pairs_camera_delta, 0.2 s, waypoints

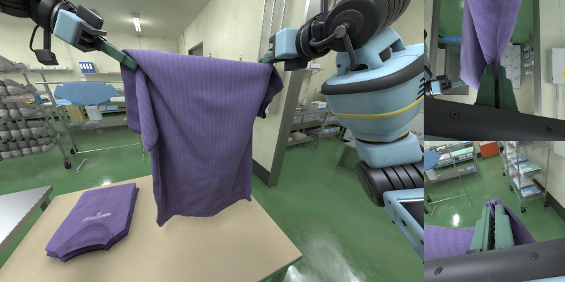R 158 -226 403, -29 -22 93, 96 -14 26, 5. L -200 -195 362, 74 36 56, -32 -55 77, 3. Base. Head -5 25. Camera 1465, 0 -91 -42

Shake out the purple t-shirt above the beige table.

R: position x=+0 y=+1 z=+0 rotation rx=+0.3 ry=+0.3 rz=-0.3 grip=-5 | L: position x=+0 y=+0 z=+0 rotation rx=+0.0 ry=+0.1 rz=+0.0 grip=-2 | head pan=-0.3 tilt=+0.6
